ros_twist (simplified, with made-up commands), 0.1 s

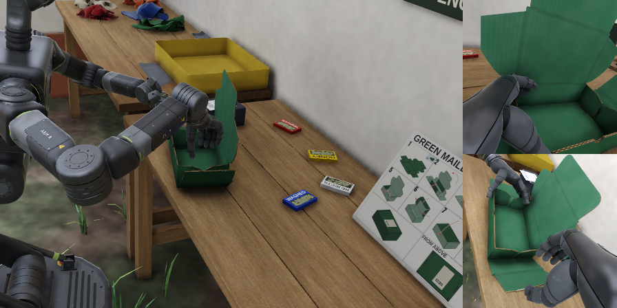R 498 -212 183, 1 8 -100, 56 83 7, 50, tips 15 14 124, 21 80 126, 4 80 125, -12 80 122, -28 82 109. L 518 72 77, 10 -82 -57, -98 1 -18, 96, tips 17 22 118, 21 -113 121, 4 -117 119, -10 -112 119, -29 -109 99. Base. Camera 276 -1412 851, 22 84 -49, 97 -21 9

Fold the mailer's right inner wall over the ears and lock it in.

right_twist: {linear: {x: 0.034, y: -0.219, z: -0.016}, angular: {x: 0.17, y: -0.24, z: 0.59}}
right_gripper: {position: 0.050}
right_thumb: {thumb_x: 0.000, thumb_y: 0.000, thumb_z: 0.000}
right_index: {index_x: 0.000, index_y: 0.000, index_z: 0.000}
right_middle: {middle_x: 0.000, middle_y: 0.000, middle_z: 0.000}
right_ring: {ring_x: 0.000, ring_y: 0.000, ring_z: 0.000}
right_little: {little_x: 0.000, little_y: 0.000, little_z: 0.000}
left_twist: {linear: {x: 0.000, y: 0.000, z: 0.000}, angular: {x: 0.00, y: 0.00, z: 0.00}}
left_gripper: {position: 0.096}
left_thumb: {thumb_x: 0.000, thumb_y: 0.000, thumb_z: 0.000}
left_index: {index_x: 0.000, index_y: 0.000, index_z: 0.000}
left_middle: {middle_x: 0.000, middle_y: 0.000, middle_z: 0.000}
left_ring: {ring_x: 0.000, ring_y: 0.000, ring_z: 0.000}
left_little: {little_x: 0.000, little_y: 0.000, little_z: 0.000}
cmd_vel: {linear: {x: 0.000, y: 0.000}, angular: {z: 0.00}}
